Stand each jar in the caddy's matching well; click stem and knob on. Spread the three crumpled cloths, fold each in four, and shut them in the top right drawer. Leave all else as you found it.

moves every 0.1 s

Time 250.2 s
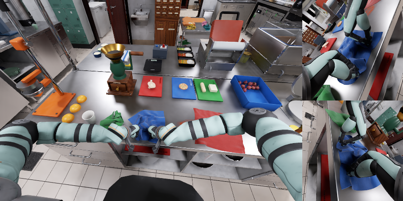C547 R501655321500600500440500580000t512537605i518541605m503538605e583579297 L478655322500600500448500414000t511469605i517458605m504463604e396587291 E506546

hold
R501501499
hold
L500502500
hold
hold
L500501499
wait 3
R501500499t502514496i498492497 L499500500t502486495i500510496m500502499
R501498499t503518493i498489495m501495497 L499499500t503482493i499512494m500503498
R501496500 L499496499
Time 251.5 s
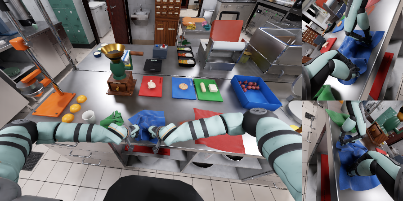C547 R502654320501600500440500580000t510538605i516541605m503538605e583579297 L477654322500600500448500414000t511468604i520462604m504463604e396587291 E506546

R502493500t504519493i499488495m501494497 L499493499t503481493m500504498
R502490499 L499490499i496507497
R502489498 L499489499t504484494
R502489498t504518493 L499489499
R502491499 L500491499
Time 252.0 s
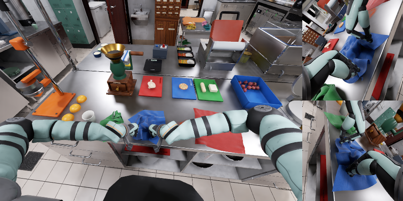C547 R503650320501600500440500580000t511540604i519539605m502538605e585576297 L477650322500600500448500414000t511463603i520463604m503462605e394584291 E506546

R502494500t502497500i498503501m501504500 L500494500
R501495499 L500496500
R501497499t501497500i499502501 L500497499
hold
Rt501499500
Rt501500499
hold
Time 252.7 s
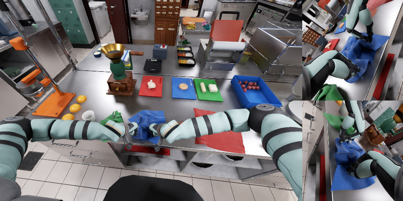C548 R503649320501600500440500580000t511539603i518543606m503541605e585575297 L476649322500600500448500414000t511463603i520463604m503462605e394583291 E506546

Rt500500499i500498499
Rt500501499
Rm499500500
R501498499501501501500t500496500i501503501m499505501
R501498499501502501500t500484502i501514503m499515502
R502499499500504500500t500475501i502523501m499522501
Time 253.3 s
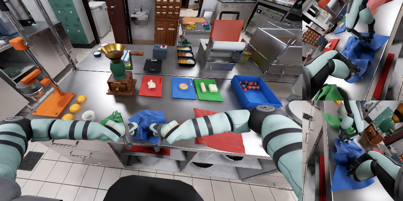C548 R503648320500600501442499581000t511534603i519546606m502547606e586576297 L476649322500600500448500414000t511463603i520463604m503462605e394583291 E506546

R503499499501507500500t500477501i501521500m500520500
R504498498501509501500i499513498
R504498498501511501500t501494500
R504498499502512501500i498502499m501502499
R504499499502511501500e498508497
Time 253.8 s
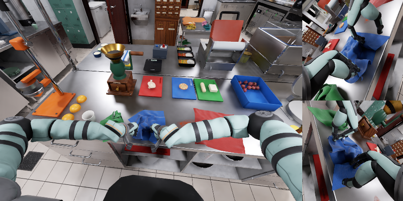C548 R505648320499600503459497591042t512512604i519566606m502566606e586581295 L476649322500600500448500414000t511463603i520463604m503462605e394583291 E506546

R504500499501511501500i499500500m501500500
R505501499501511500500t501501500i499499500m501499500
R505504499501511500500
R504505499501509500500
R503504499501506500500
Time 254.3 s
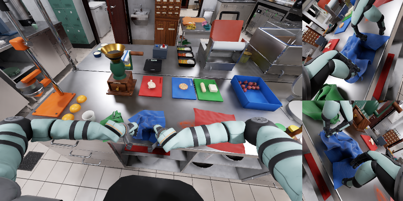C547 R507650320499600504475496597041t512513604i518566606m504566605e585586292 L476649322500600500448500414000t511463603i520463604m503462605e394583291 E506546

R503502499501504500500
R502501499
R501500499500501500500
hold
R500498499
hold
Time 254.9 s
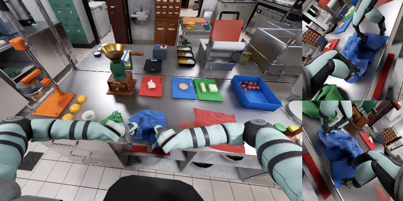C547 R508651321499600505480495598040t513513604i517566606m504566605e585588291 L476649322500600500448500414000t511463603i520463604m503462605e394583291 E506546

R500499499
R500501499
R500502499
R501502499
R501502499
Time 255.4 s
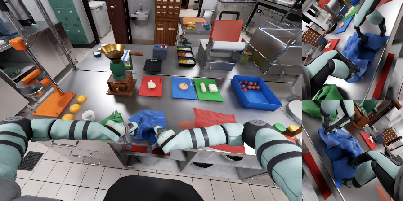C547 R508653321499600505479495598040t513513604i517566606m504566605e585588291 L476649322500600500448500414000t511463603i520463604m503462605e394583291 E506546

R500502499
R500502499
R500502499
R500502499
R501502499
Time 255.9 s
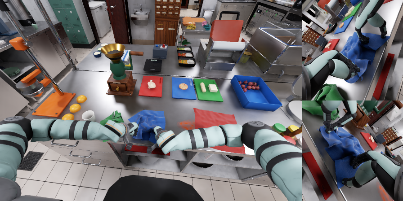C547 R507654321499600505479495598040t512513604i517566606m504566605e584589291 L476649322500600500448500414000t511463603i520463604m503462605e394583291 E506546

R501502499
R501503499
R501499499
hold
hold
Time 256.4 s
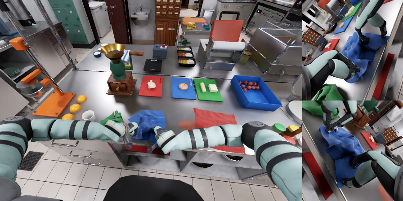C547 R508654321499600505479495598040t513513604i517566606m504566605e584589291 L476649323500600500448500414000t511463603i520463604m503462605e394583292 E506546

Rt500500501
hold
hold
hold
hold
Rt500499500
R501501499
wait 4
Rt500504500i500496500m500496500
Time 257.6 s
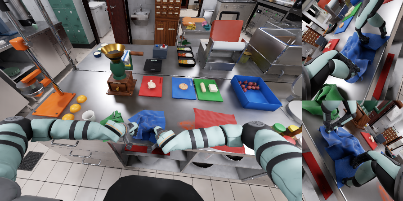C547 R508654321499600504479495598040t513513605i517566606m504565605e584589291 L476649323500600500448500414000t511463603i520463604m503462605e394583292 E506546

R501501499500500500500t500505500i500495500m500495500
Ri500495500m500495500
Rt500505500i500494500m500495500
Rt500505500i500494500m500495500
Rt500505500i500494500m500495500
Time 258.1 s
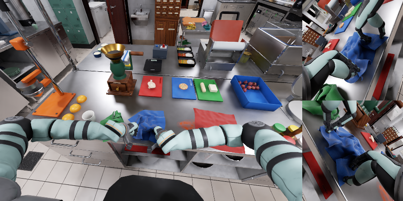C547 R508654321499600504479496598026t512519605i517557606m504557605e584589291 L476649323500600500448500414000t511463603i520463604m503462605e394583292 E506546

Rt500505500i500494500m500495500
Rt500506500i500494500m500495500
Rt500505500i500494500m500495500
Rt500505500i500494500m500495500
Rt500506500i500494500m500495500
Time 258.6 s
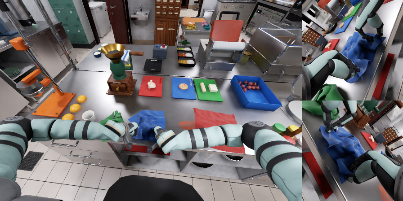C547 R508654321499600504479496598011t512526605i517548606m504550606e584589291 L476649323500600500448500414000t511463603i520463604m503462605e394583292 E506546

Rt500506500i500493500m500494500
Rt500506500i500493499m500494500
Rt501506500i500493499m500494500
R500501500t501506500m500494500
Rt501502499i500495498m500494499
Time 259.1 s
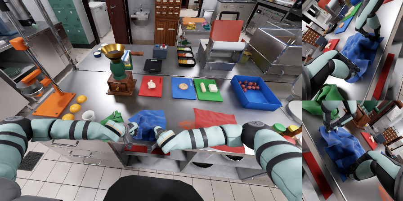C547 R507654321499600504479496598000t512530606i518542606m504543606e584589291 L476649323500600500448500414000t511463603i520463604m503462605e394583292 E506546

Rt501507498i500495498m500497498
R501501499t501513496i499492497m500496497
Rt502516495i499491496m500495497
hold
hold
Ri497492497
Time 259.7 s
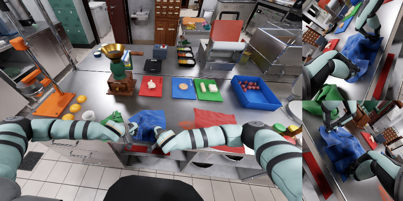C547 R508654321499600504479496598000t512531605i520540605m503542606e584589291 L476649323500600500448500414000t511463603i520463604m503462605e394583292 E506546

R501501499
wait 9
R501498499t502516495i497491496 L501497500
R502495499t503520493i496488495m501493497 L501494500
R502489500t503521492 L501490501
R503483500499500500500m501493496 L501486502
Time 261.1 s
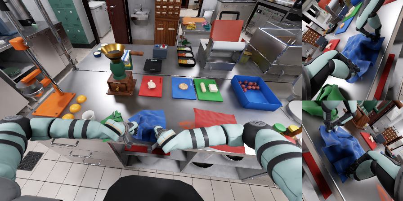C548 R508652321499600504479496598000t511531605i520539605m503542606e585588291 L476647323500600500448500414000t511463603i520463604m503462605e393582292 E506546

R505479501 L501483503500501500500
R507477503499499500500 L501482504
R508478505499498500500e509480506 L502482505500501500500
R509478506499498500500 L502482506
R510478505499497499500 L502482506500501500500
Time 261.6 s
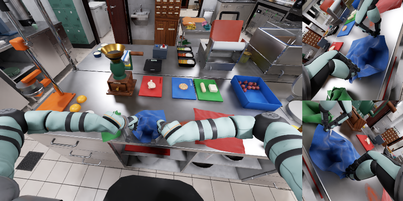C547 R511641323499600502477498597000t511531605i520539604m503542606e590580293 L477638326500600500447500415000t511463603i520463604m503462605e393576295 E506546

R510478504 L502482505
R509478504499498500500 L502481505500501500500
R509478505499498500500 L501482505
R508479505499498500500 L501483505500501500500
R507483503499498500500 L502486504
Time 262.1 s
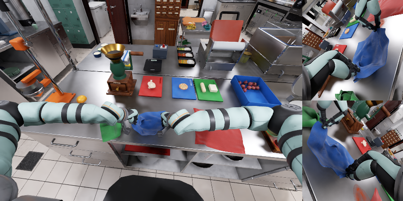C547 R516631326499600501473499596000t511531605i520539604m503542606e596571294 L477630329500600500446500416000t511463603i520463604m503462605e393570297 E506546

R505488502 L502490503
R503492501500499499500 L501493502
hold
R501498500500500500500
hold
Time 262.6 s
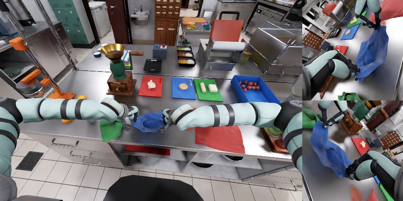C548 R518627327500600500471500596000t511531605i520539604m503542606e597568294 L478626331500600500445500416000t511463603i520463604m503462605e393568298 E506546

hold
hold
R502496500 L501496501
R503493503 L502493503
R506489508 L504488508
R509485512500499500500 L506484513
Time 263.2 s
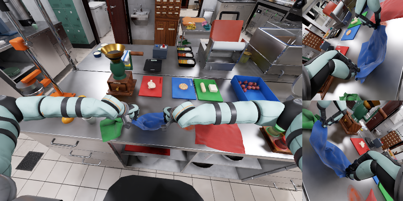C547 R519624329500600500472500596000t511531605i520539604m503542606e598565294 L479624333500600500445499416000t511463603i520463604m503462605e394566299 E506546

R511480515 L508480516501500500500e508486510
R512478517500499500500 L509478518
R513477518e508480498 L509477519
R513477519500499500500e507479498 L508476518
R512477518 L508477518
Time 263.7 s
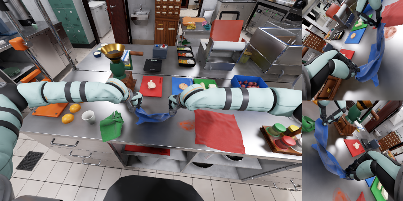C548 R525613339500600500470500595000t511531605i520539604m503542606e602555292 L483613343500600500445500416000t511463603i520463604m503462605e399559304 E506546

R512477518 L508478519
R513478519501499500500 L509478520
R513479520 L509479520501500499500
R513481521500499500500 L510481521
R513482522500499500500 L510482522
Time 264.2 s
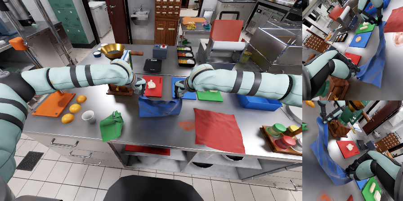C548 R532602350500600500468500595000t511531605i520539604m503542606e604548291 L488602355500600500445501416000t511463603i520463604m503462605e405553308 E506546

R513483522500499500500 L510483523
R513484523500499500500 L510484524500499500500
R512486524501499500500 L511486524
R512487525501499500500 L511487524501499500500
R513488525 L510487525
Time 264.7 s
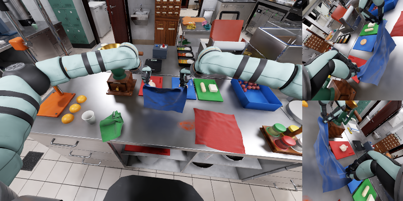C548 R539595364499600500466500594000t511531605i520539604m503542606e603546292 L494594368500600500446500416000t511463603i521463604m503462605e415550313 E506546

R513488525500499500500 L510487525501499500500
R512488525501498499500 L511489525
R512488524 L511489524501499500500
R511489522501499500500 L509489521
R509490518500499500500 L508490518501499500500
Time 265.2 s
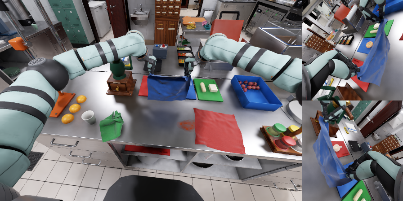C548 R546589378500600500464500593000t511531605i520539604m503542606e597546295 L499589382500600500447500415000t511463603i521463604m503462605e428549316 E506546

R506493512 L505493513
R504495507 L503495507
hold
hold
hold
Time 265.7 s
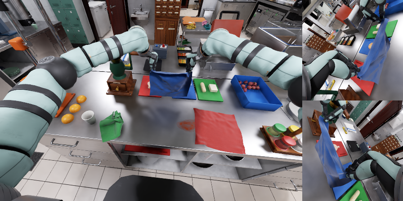C548 R548587382500600500463500593000t511531605i520539604m503542606e594546297 L501587386500600501448500415000t511463603i521463604m503462605e433548317 E506546

L499498499
hold
hold
hold
hold
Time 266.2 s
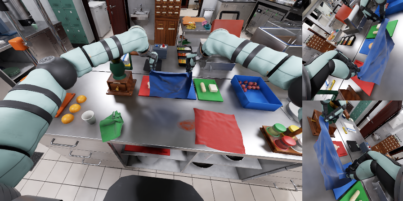C548 R548587382500600500463500593000t511531605i520539604m503542606e594546297 L501587387500600501448501415000t511463603i521463604m503462605e433548317 E506546

hold
hold
hold
hold
hold
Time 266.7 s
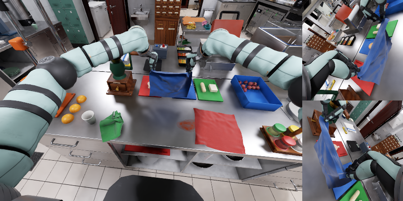C548 R548587382500600500463500593000t511531605i520539604m503542606e595546297 L501587387500600501448501415000t511463603i521463604m503462605e433548317 E506546

hold
hold
hold
hold
hold
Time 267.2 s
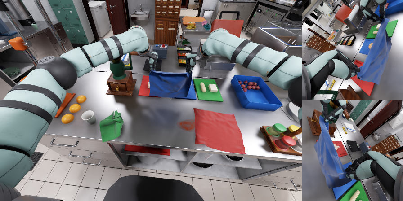C548 R548587382500600500463500593000t511531605i520539604m503542606e595546297 L501587387500600501448501415000t511463603i521463604m503462605e433548317 E506546

hold
hold
hold
hold
hold
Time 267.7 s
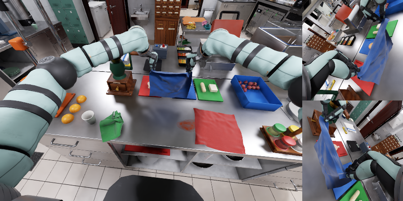C548 R548587382500600500463500593000t511531605i520539604m503542606e595546297 L501587387500600501448501415000t511463603i521463604m503462605e433548317 E506546

hold
hold
hold
hold
hold
hold
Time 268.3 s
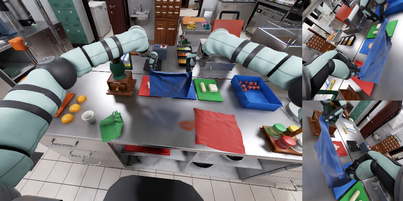C548 R548587382500600500463500593000t511531605i520539604m503542606e595546297 L501587387500600501448501415000t511463603i521463604m503462605e433548317 E506546

R499501499 L499502498
R499505498 L499505498
R499511498 L499511498
R500517497 L500517498
R499522496 L499522498499500500500
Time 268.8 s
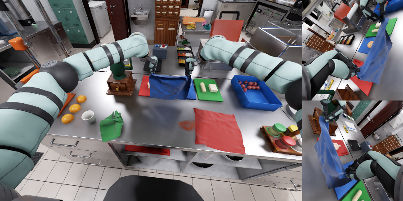C548 R548594382500600500463500593000t511531605i520539604m503542606e595549297 L501594386500600500448500415000t511463603i521463604m503462605e433551317 E506546

R499524495500499500500 L499524496
R498523491 L498524492
R498522486 L498522487500501499500
R498520482 L497520482500502499500e489509498
R498518479500499501500 L497518480500502500500
